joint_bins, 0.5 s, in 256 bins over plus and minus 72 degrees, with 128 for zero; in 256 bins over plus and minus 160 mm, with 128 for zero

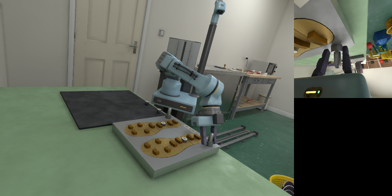R joints 5 75 69 59 -89 63 -5, 761 282 47, 35 30 -89, -64 77 0, 35. Torso joints 400. Camera 1356 172 336, -92 -25 -31, -31 94 17

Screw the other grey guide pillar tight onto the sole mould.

127 120 132 124 131 139 121 158 128
